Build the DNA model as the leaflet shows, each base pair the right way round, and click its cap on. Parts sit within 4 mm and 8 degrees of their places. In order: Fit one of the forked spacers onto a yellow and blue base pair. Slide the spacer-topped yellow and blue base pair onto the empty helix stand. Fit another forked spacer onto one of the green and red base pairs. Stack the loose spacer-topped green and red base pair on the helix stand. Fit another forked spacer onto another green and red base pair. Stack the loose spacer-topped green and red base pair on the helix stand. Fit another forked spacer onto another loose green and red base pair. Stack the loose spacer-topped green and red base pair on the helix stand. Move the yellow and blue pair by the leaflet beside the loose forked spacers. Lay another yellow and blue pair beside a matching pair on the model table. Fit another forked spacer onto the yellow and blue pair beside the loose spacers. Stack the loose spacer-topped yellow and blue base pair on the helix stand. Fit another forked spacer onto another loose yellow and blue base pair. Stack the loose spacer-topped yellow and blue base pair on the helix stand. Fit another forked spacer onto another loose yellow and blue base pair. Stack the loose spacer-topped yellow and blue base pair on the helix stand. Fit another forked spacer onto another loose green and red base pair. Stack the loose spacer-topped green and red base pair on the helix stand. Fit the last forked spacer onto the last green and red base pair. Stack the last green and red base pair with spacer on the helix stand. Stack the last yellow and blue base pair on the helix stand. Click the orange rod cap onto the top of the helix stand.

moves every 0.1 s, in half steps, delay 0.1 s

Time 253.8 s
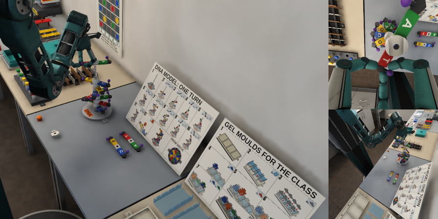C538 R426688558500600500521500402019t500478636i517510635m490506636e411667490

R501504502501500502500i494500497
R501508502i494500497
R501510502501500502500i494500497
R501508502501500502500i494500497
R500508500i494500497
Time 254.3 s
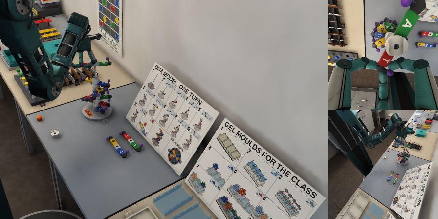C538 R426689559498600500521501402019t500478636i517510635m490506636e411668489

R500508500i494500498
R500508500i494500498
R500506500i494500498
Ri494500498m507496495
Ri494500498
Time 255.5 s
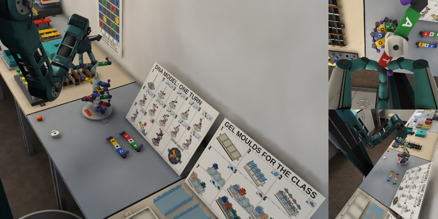C538 R426690558498600501521501402018t500479636i517510635m490506636e411668489

Ri494501497
Ri494501498
Ri494501498
Ri494501498
Ri494501498
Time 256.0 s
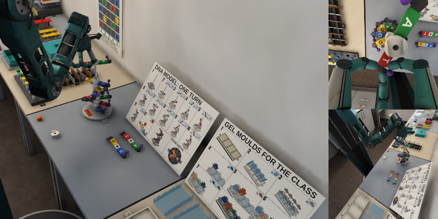C538 R426689558498600501521501402018t500479636i517510635m490506636e411668490

Ri494501497
Ri494501497
Ri494501497
Ri494501498m506497496
Ri494501498
Ri494501498
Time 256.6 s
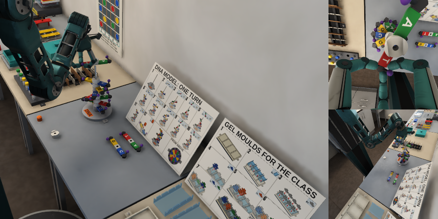C538 R426689559498600501521501402018t500479636i517510635m490506636e411668490

R500502500500500503500i494501497m507497495
R500504500498500504500i494501497
R500504500498500507500i494501497
R500506500i494501498m506497496
R500508500i494501498
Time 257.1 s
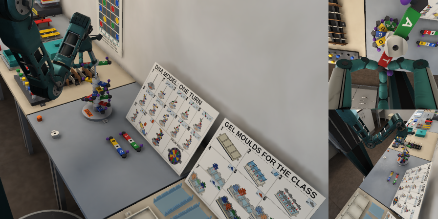C538 R426689559494600500521501402018t500479636i517510635m490506636e412667490

R500510497i494501498
R500508497i494501497
R500506500i494501497
Ri494501497m507497495
R500500500i494501497
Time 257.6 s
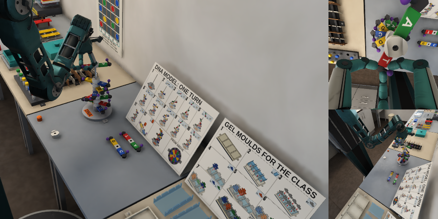C538 R426691558494600499521501402018t500479636i517510635m490506636e412668489

Ri494501498
Ri494501498m506497496
R500500500i494501498
R500506500i494501497
R500512500i494501497
R500518500i494501497
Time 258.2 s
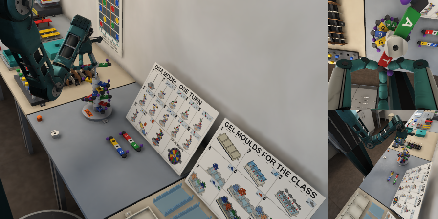C538 R426692558494600500521501402018t500479636i517510635m490506636e411668489

R500520500i494501497
R500528500i494501498
R500536500i494501498
R500546500498500501500i494501498m507496495
R502546499500498503500i494501497
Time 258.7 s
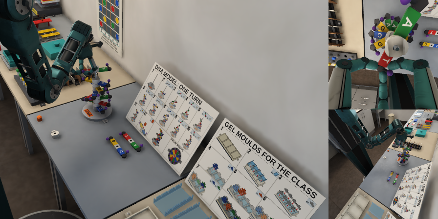C538 R426698558494600499521501402018t500479636i517510635m490506636e410668486

R502534499500500503500i494500497
R500520500500500503500t500504498i496500498m505498497
R501508502500500503500t500501499i498500499m502499499
Rt500499500i501500500m499500500
Rt500499500i501501500m499501500
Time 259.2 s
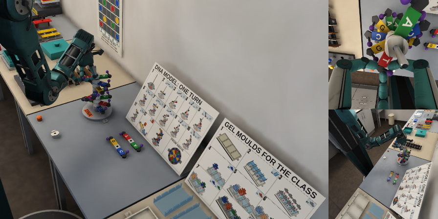C538 R426706558492600498522500402018t500478636i517510635m490506636e410669484

Rt500498500i502501500m498501500
R500500500t500497500i503501500m498501500
Rt500495500i505503501m494504500
Rt500492500i509505501m486508500
Rt500495500i507504501
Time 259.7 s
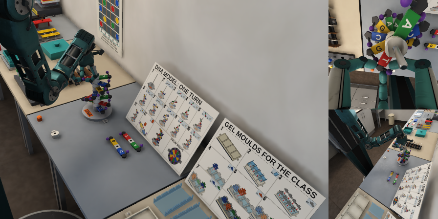C538 R426706558492600499522501402026t500474636i520512636m487508636e410669484

Rt500498500i503502500
hold
hold
R500488500t500499500i501501500m498501500
R500474500
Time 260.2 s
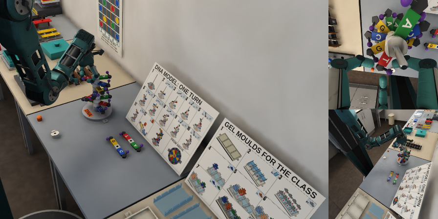C538 R426706558491600499522500402044t500469636i526515636m474515637e410669484

R497464500
R492464496
R475474489
R461488481500496500500
R456502469500488500500
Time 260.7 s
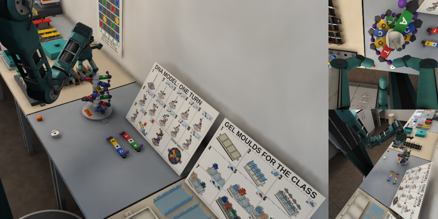C538 R424698558492600499522501402046t500469636i527516636m473516637e410669485

R462512461500476500500
R469530450500460497500
R471546443500448497500
R471560441500438497500
R471570441502434499500
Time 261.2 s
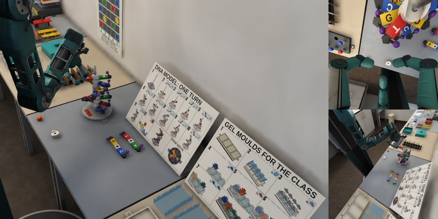C538 R415704547494600497547500412046t500469636i527516636m473516637e405670475

R473578442503432497500
R474580444503432497500
R475580445503430497500
R475582445503430497500
R477580447504432499500
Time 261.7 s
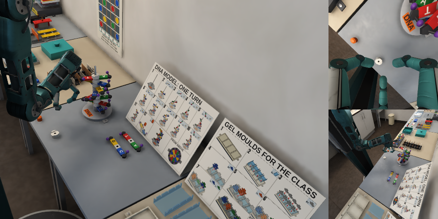C538 R408723531498600497589500454046t500469636i527516636m473516637e401671463

R478576448503436500500
R481564456503446500500
R486552467503458500500
R492538481502474499500
R495528491500486500500
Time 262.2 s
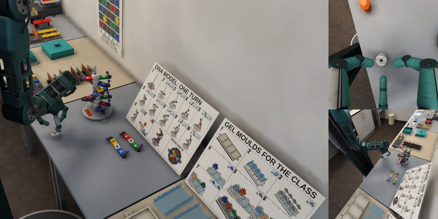C538 R403741519500600500600500504046t500469636i527516636m473516637e400670459

R499516498
hold
hold
hold
hold
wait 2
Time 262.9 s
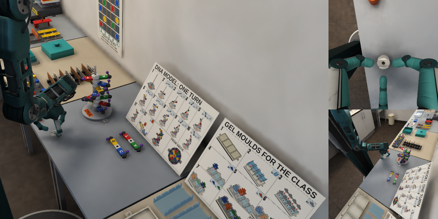C538 R402745518500600500599500510046t500469636i527516636m473516637e400670460

R502510499
R502520499
R500528500
R500528500t500502500i498499500m503498500
R500524500t500504500i496498500m505497500
R500516500i496498500
